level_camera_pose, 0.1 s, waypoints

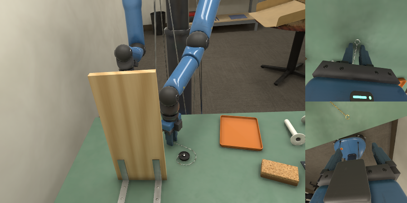R -164 560 925, 0 100 0, -98 0 21, 94. L 15 659 693, 0 100 0, 58 0 82, 22. Camera 671, -6 55 84, 99 10 0
R459640481500600500402500521094 L504665423500600500558500582022

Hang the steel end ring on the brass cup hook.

L504665423500600500559500581000
